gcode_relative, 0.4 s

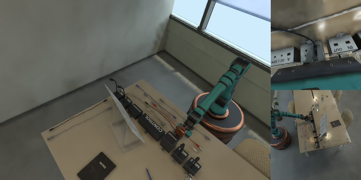R 917 145 790, 66 10 -75, -14 99 0, 10. Base. Camera 1573 468 1929, -42 -57 -71, -84 53 7

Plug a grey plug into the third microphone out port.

G91 G1 X0.0 Y-1.4 Z5.8 A0.0 B-0.2 C0.5 S22.0
